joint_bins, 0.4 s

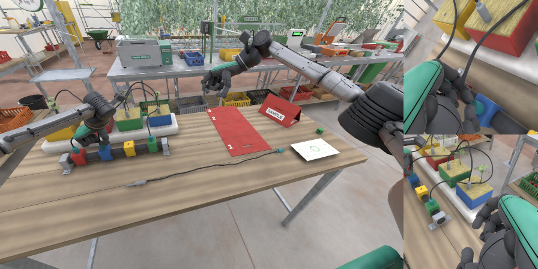R joints 93 46 -75 63 119 -74 -10, 596 -205 1108, -29 40 -87, 82 57 -1, 17, tips 17 25 106, 17 70 107, 6 43 74, -10 40 66, -22 39 60. L joints 85 29 -87 72 46 -93 105, 630 216 940, 3 -2 -100, -49 -87 0, 0, tips 16 -37 105, 19 -54 107, 7 -45 63, -10 -43 56, -22 -42 51. Torso joints 285. Base. Head -16 35. Camera 121 -25 1350, 74 -23 -64, -28 -96 2

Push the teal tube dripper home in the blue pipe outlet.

131 147 117 153 112 138 136 47 128 128 128 128 128 128 128 128 128 128 128 128 128 128 128 127 128 128 128 128 129 128 29 127 142 132 125 112 131 128 129 133 128 130 135 128 131 133 129 128 128 128 128 128
